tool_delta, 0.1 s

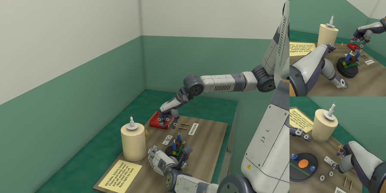R 68 599 948, -1 100 -6, -95 1 31, 18, tips 15 23 124, 15 70 125, 6 43 74, -10 40 66, -21 39 60. L 62 648 797, 37 50 78, 83 20 -52, 96, tips 15 24 116, 21 -118 116, 5 -119 118, -12 -119 114, -28 -115 94. Base. Camera 696, -3 43 90, 100 6 0

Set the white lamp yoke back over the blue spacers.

R486510540498493512501t500500500i500500500m500500500r500500500l499500500 L500500500t500500500i500500500m500500500r500500499l500500500 B500500500
